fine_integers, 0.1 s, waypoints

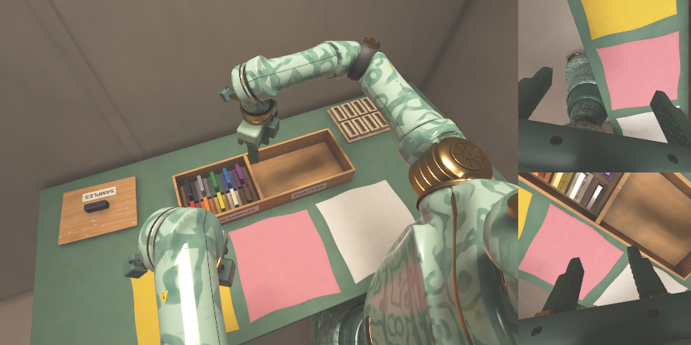R 419 -360 292, 0 -1 -100, -33 -94 1, 50. L 466 -27 343, 0 0 -100, -7 -100 0, 110. Base. Camera 356 78 870, 8 -54 -84, -99 -9 -4
41871,-36028,29206,30893,-5316,28,4976,46574,-2702,34344,-31385,1151,-23,11000,0,0,0

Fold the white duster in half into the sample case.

41068,-34663,27955,31162,-3421,27,5276,45458,-2032,32797,-31293,2655,-16,7000,-10,-7,-6
